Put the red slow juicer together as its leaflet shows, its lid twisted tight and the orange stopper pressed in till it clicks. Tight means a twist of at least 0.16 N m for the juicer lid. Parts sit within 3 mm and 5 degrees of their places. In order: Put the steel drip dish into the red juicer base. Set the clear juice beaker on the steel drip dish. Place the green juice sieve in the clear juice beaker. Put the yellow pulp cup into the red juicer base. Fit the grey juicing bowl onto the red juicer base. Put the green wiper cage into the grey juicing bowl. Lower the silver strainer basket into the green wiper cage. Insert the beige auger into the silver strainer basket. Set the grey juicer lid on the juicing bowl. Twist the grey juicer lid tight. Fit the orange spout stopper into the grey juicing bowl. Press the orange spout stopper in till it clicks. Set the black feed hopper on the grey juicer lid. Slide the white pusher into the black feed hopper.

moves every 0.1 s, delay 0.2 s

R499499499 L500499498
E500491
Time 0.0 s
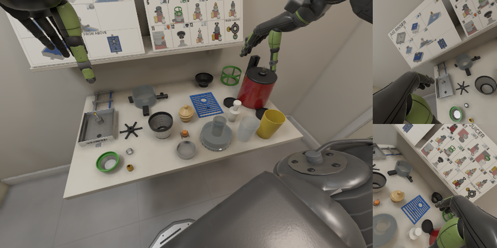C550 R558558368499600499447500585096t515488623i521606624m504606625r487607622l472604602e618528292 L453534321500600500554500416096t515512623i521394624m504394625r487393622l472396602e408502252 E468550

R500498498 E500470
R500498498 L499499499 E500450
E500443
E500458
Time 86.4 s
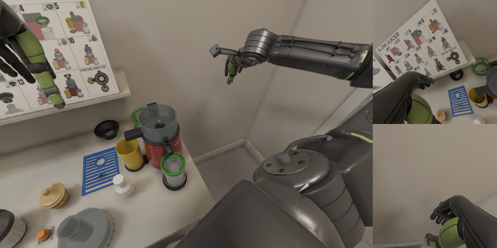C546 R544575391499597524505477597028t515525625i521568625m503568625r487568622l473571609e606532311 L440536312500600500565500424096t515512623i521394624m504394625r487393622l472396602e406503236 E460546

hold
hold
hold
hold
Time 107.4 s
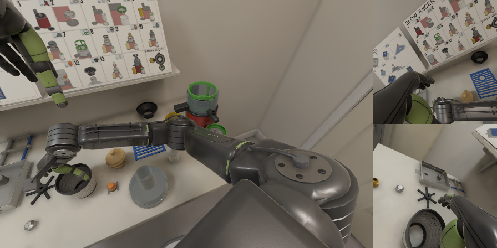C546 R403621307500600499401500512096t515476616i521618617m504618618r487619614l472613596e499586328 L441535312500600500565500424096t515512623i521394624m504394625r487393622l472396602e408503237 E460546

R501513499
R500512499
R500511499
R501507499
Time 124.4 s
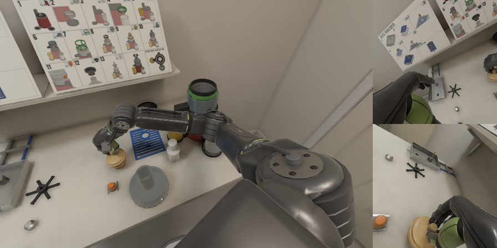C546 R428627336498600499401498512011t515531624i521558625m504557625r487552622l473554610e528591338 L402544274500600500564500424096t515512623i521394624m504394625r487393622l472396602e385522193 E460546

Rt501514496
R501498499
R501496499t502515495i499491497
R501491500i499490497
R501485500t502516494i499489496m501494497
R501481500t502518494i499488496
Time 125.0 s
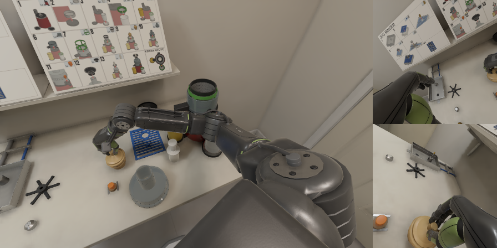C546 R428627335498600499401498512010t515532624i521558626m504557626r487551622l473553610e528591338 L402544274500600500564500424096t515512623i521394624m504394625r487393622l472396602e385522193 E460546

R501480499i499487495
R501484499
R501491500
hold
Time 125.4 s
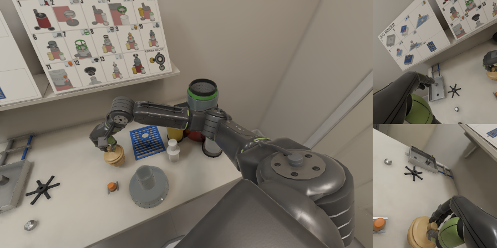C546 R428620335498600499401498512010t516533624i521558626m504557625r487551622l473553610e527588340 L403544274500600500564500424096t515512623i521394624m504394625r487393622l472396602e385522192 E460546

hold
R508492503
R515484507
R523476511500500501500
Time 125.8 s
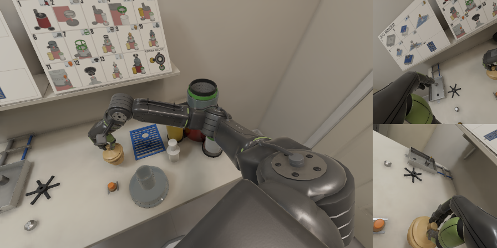C546 R428618336498600499401498512009t516533624i521558626m504557625r487551622l473553610e527587340 L403544274500600500564500424096t515512623i521394624m504394625r487393622l472396602e385522192 E460546

R528471514500499501500
R532468517
R534465518
R535465518500499500500
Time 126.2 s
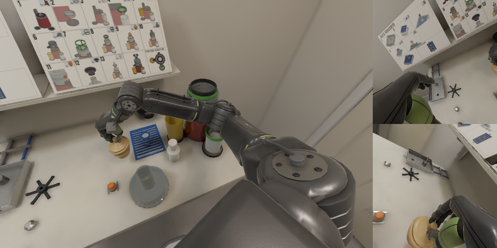C546 R437609340497600499401497511009t516533624i521558626m504557625r487551622l473553610e535584343 L403544274500600500564500424096t515512623i521394624m504394625r487393622l472396602e385522192 E460546

R535465519
R536464519
R535465518500500500500
R535465518500500501500
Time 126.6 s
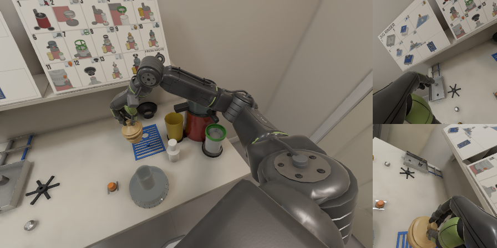C546 R451594349496600500401496510009t516533624i521558626m504557625r487551622l473553610e547576346 L402544274500600500564500424096t515512623i521394624m504394625r487393622l472396602e385522192 E460546

R535466518
R536465519500499500500
R536465519
R536466519
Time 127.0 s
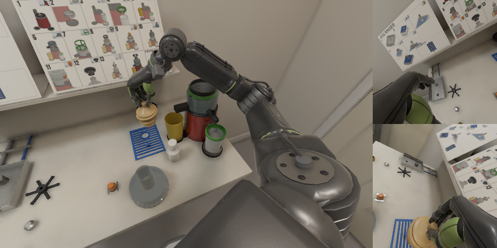C546 R465582357495600499401495510009t516533624i521558626m504557625r487551622l473553610e558569346 L402544274500600500564500424096t515512623i521394624m504394625r487393622l472396602e385522192 E460546

R536467519t500518494m500493497
R536468519500499501500e514482498
R537468519
R538472520
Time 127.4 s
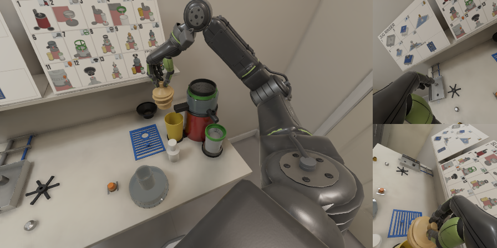C546 R482565367495600499401495510009t516533624i521558626m504557625r487551622l473553610e565562346 L402544274500600500564500424096t515512623i521394624m504394625r487393622l472396602e385522192 E460546

R540478521
R542487522500500500500
R543495523
R538501520500499500500
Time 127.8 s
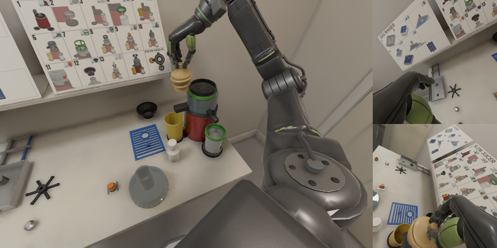C546 R499554377493600499401493509009t515533624i521558626m504557625r487551622l473553610e571556344 L402544274500600500564500424096t515512623i521394624m504394625r487393622l472396602e385522192 E460546

R530505515
R521506510500500500500
R513504506
R506501502
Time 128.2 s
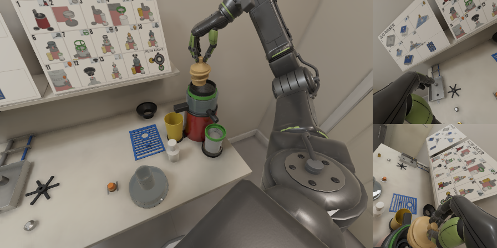C546 R515555386493600499401493508009t515533624i521558626m504557625r487551622l473553610e576555342 L402544274500600500564500424096t515512623i521394624m504394625r487393622l472396602e384522192 E460546

hold
hold
hold
hold
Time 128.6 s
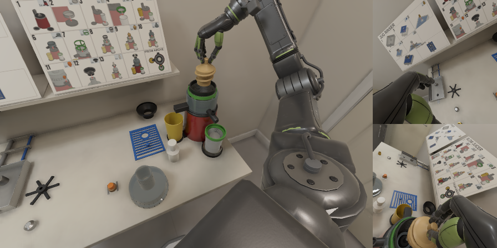C546 R519556389492600499401493508009t515533624i521558626m504557626r487551622l473553610e578555341 L402544274500600500564500424096t515512623i521394624m504394625r487393622l472396602e384522192 E460546

hold
R499498497
hold
hold
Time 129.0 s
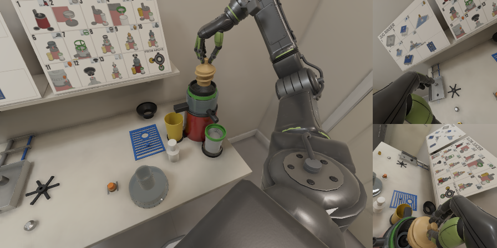C546 R519556389493600499401493508009t515533624i521558626m504557625r487551622l473553610e578555341 L402544274500600500564500424096t515512623i521394624m504394625r487393622l472396602e384522192 E460546

hold
R499499498501499500500
R498502498501497500500
R498506498
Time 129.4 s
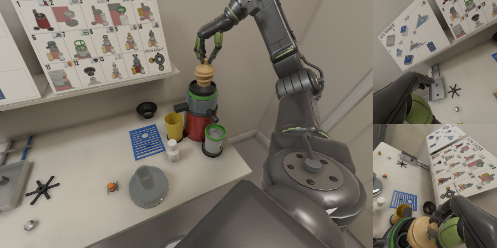C546 R519556388493600499401493508009t515533624i521558626m504557625r487551622l473553610e578555341 L402544274500600500564500424096t515512623i521394624m504394625r487393622l472396602e384522192 E460546

R499509498
R500514498
R500518498
R500520498
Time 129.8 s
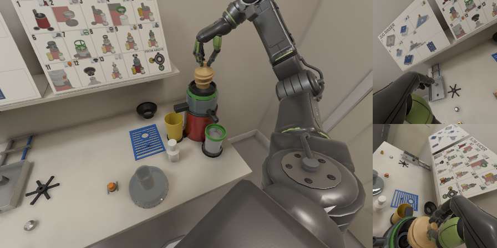C546 R518560388493600499400493506009t515533624i521558626m504557625r487551622l473553610e579557340 L402544274500600500564500424096t515512623i521394624m504394625r487393622l472396602e385522192 E460546

R500520499
R500517499
R500512498
R500505498
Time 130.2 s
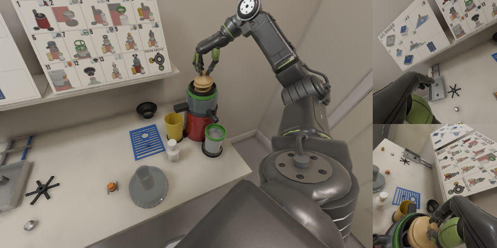C546 R518569388493600499400493506009t515533624i521558626m504557626r487551622l473553610e584559338 L402544274500600500564500424096t515512623i521394624m504394625r487393622l472396602e384522192 E460546

L500499498
R500498498
hold
hold
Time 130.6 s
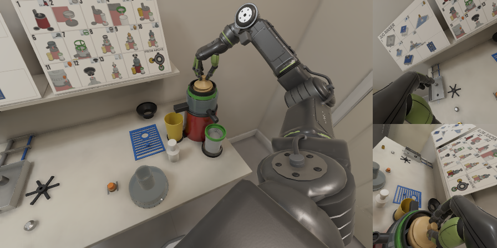C546 R518573388493600499400493506009t515533624i521558626m504557625r487551622l473553610e585559336 L402544274500600500564500424096t515512623i521394624m504394625r487393622l472396602e384522192 E460546

R500498498501499500500
R501499498501498500500
R501501498
R500502499
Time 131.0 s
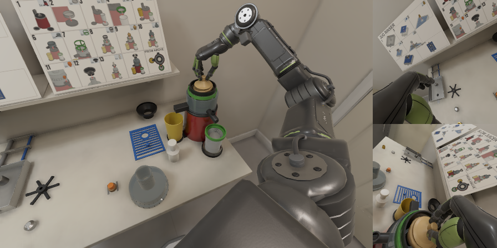C546 R518573388493600500400493505009t515533624i521558626m504557625r487551622l473553610e586559336 L402544274500600500564500424096t515512623i521394624m504394625r487393622l472396602e384522192 E460546

R500503499t502517494m501492496
R500503498
R500503498
R500503498
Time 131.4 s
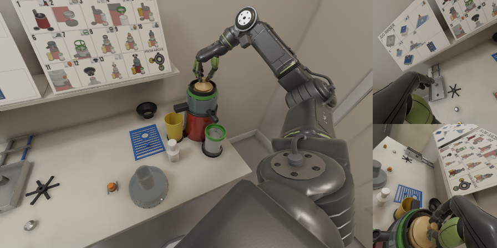C546 R519575388493600500400493504009t515533624i521558626m504557625r487551622l473553610e586560336 L402544274500600500564500424096t515512623i521394624m504394625r487393622l472396602e384522192 E460546

R500503498
R499503498
R500503499
R500503499
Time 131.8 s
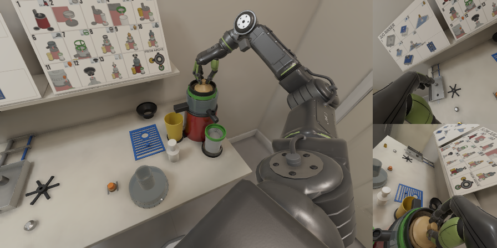C546 R519577388493600500400493504009t516533624i521558626m505557625r487551622l473553610e587560335 L402544274500600500564500424096t515512623i521394624m504394625r487393622l472396602e384522192 E460546

R500503498
R500503498
hold
hold
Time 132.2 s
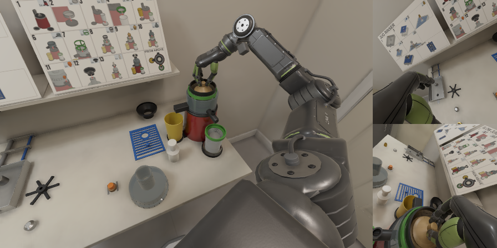C546 R519580388493600500400493504009t516533624i521558626m505557625r487551622l473553610e588560335 L402544274500600500564500424096t515512623i521394624m504394625r487393622l472396602e384522192 E460546

hold
R499500498500504499500
R499500498500508499500
R500499498500506500500
hold
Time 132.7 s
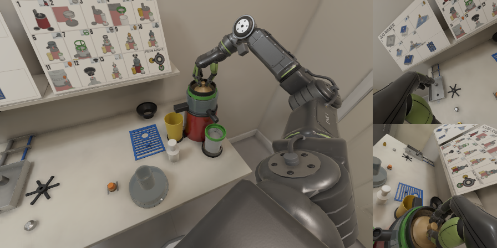C546 R519580388493600500400493506009t515533624i521558626m505557625r487551622l473553610e588560334 L402544275500600500564500424096t515512623i521394624m504394625r487393622l472396602e384522192 E460546

hold
R500500499t501513496i500491497m500494497
Rt500505499i500497499m500498499
Rt500499500i500501500m500501500r500501500l500501500
Rt500497500i499503500m500503500r500504500l500504500
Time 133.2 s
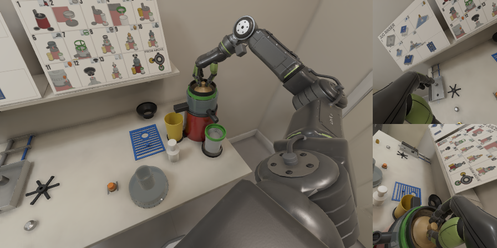C546 R519580388493600501401493512010t515532624i521558626m505557625r487551622l473553610e590559333 L402544275500600500564500424096t515512623i521394624m504394625r487393622l472396602e384522193 E460546

Rt500495500i499505500m500505500r500506500l500506500
Rt500489500i500513500m500512500r500520501l500514500
Rt500492500i500511500m500513500r500516500l500512500
Rt500496500i500507500m500508500
Rt500501500i500501500l500507499
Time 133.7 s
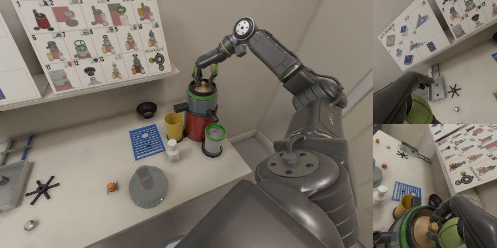C546 R519581388493600500401493512018t515528624i520562626m505561625r487556622l473558610e590559333 L402544275500600500564500424096t515512623i521394624m504394625r487393622l472396602e384522193 E460546

hold
R500497498l500504500
R500492498
R500486499
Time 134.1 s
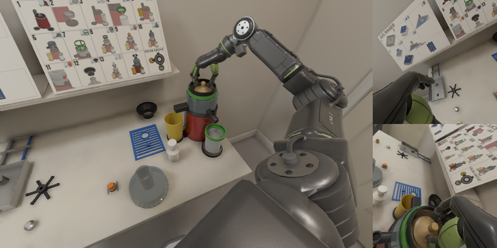C546 R519581388493600500401493512033t515523624i521571626m504571625r487570622l473571609e590559333 L402544275500600500564500424096t515512623i521394624m504394625r487393622l472396602e384522193 E460546

R499482499
R499482498e494497505
R500488498
hold
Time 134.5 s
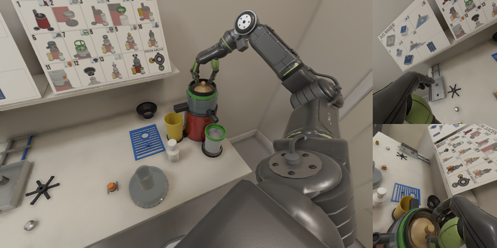C546 R519577388493600500401493512032t515523624i521570626m504571625r487571622l473573609e588559335 L402544275500600500564500424096t515512623i521394624m504394625r487393622l472396602e384522193 E460546

hold
hold
hold
R499504499499500498500
R499509499499500497500
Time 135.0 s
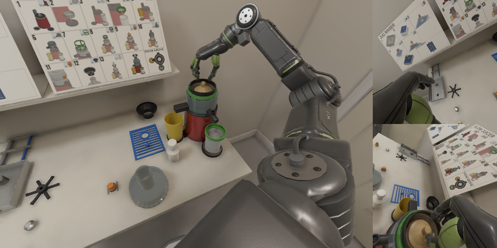C546 R519573388493600500401493512032t515523624i521570626m504571625r487571622l473573609e587558335 L402544275500600500564500424096t515512623i521394624m504394625r487393622l472396602e384522193 E460546

R499511499500500498500
R499511499500500498500
R500508498
R500506498
